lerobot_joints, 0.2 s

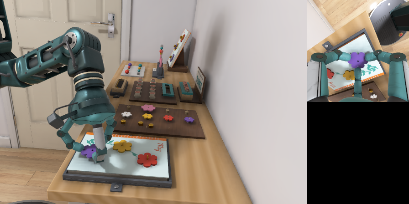R joints 23 -3 122 -27 -88 -142, 348 -169 39, 0 0 -100, -38 92 0, 39, tips 0 -28 137, 24 14 136, -24 14 137. Torso joints 684. Camera 407 -625 371, 14 91 -40, 99 -12 9
{"j1.pos": 23.1, "j2.pos": -3.4, "j3.pos": 121.8, "j4.pos": -26.8, "j5.pos": -87.6, "j6.pos": -142.0, "grip.pos": 27, "thumb_x.pos": 0.0, "thumb_y.pos": -28.0, "thumb_z.pos": 137.0, "index_x.pos": 24.3, "index_y.pos": 14.0, "index_z.pos": 136.2, "middle_x.pos": -24.1, "middle_y.pos": 13.9, "middle_z.pos": 136.7, "t1.pos": 684.2}

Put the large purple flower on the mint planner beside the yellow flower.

{"j1.pos": 23.1, "j2.pos": -3.9, "j3.pos": 120.7, "j4.pos": -26.9, "j5.pos": -86.2, "j6.pos": -141.4, "grip.pos": 17, "thumb_x.pos": 0.0, "thumb_y.pos": -22.3, "thumb_z.pos": 134.3, "index_x.pos": 17.3, "index_y.pos": 10.0, "index_z.pos": 132.8, "middle_x.pos": -16.1, "middle_y.pos": 9.9, "middle_z.pos": 132.8, "t1.pos": 684.1}
